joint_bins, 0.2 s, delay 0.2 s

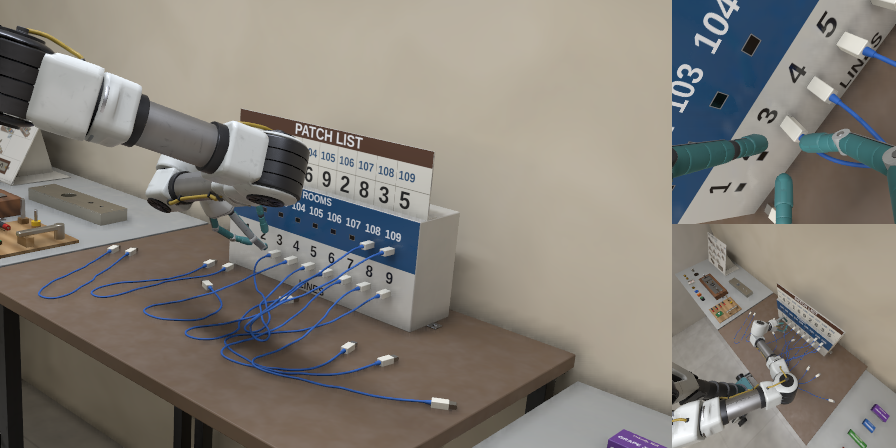R joints 71 25 -104 104 16 -71 -85, 682 21 104, 74 7 -67, -67 -7 -74, 31, tips 0 -22 200, 19 11 200, -19 11 199. Torso joints 453. Base. Camera -512 -1253 646, 72 64 -28, 68 -73 7

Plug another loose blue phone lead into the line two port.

122 118 124 112 124 143 124 45 128 128 128 128 128 128 128 128 128 128 128 128 128
